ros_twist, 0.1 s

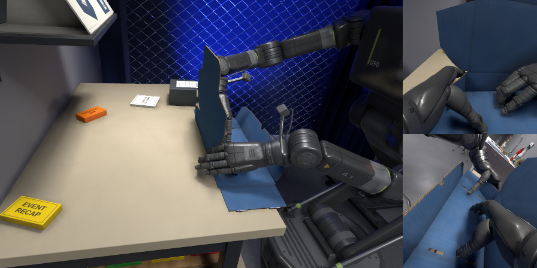R 549 -37 815, -7 5 -100, 8 100 4, 96, tips 14 -13 122, 21 106 124, 4 106 125, -13 107 122, -28 105 102. L 595 98 829, 32 -66 -68, -95 -22 -23, 96, tips 18 30 115, 21 -79 126, 4 -106 125, -14 -121 117, -32 -112 97. Base. Camera 780 647 1234, -19 -84 -50, -98 18 8

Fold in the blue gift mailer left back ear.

right_twist: {linear: {x: 0.000, y: 0.000, z: 0.000}, angular: {x: 0.00, y: 0.00, z: 0.00}}
right_gripper: {position: 0.089}
right_thumb: {thumb_x: 0.000, thumb_y: 0.000, thumb_z: 0.000}
right_index: {index_x: 0.000, index_y: 0.000, index_z: 0.000}
right_middle: {middle_x: 0.000, middle_y: 0.000, middle_z: 0.000}
right_ring: {ring_x: 0.000, ring_y: 0.000, ring_z: 0.000}
right_little: {little_x: 0.000, little_y: 0.000, little_z: 0.000}
left_twist: {linear: {x: 0.001, y: 0.000, z: -0.046}, angular: {x: -0.02, y: -0.14, z: 0.02}}
left_gripper: {position: 0.096}
left_thumb: {thumb_x: 0.000, thumb_y: 0.000, thumb_z: 0.000}
left_index: {index_x: 0.003, index_y: 0.010, index_z: -0.001}
left_middle: {middle_x: 0.000, middle_y: 0.000, middle_z: 0.000}
left_ring: {ring_x: 0.000, ring_y: 0.000, ring_z: 0.000}
left_little: {little_x: 0.000, little_y: 0.000, little_z: 0.000}
cmd_vel: {linear: {x: 0.000, y: 0.000}, angular: {z: 0.00}}
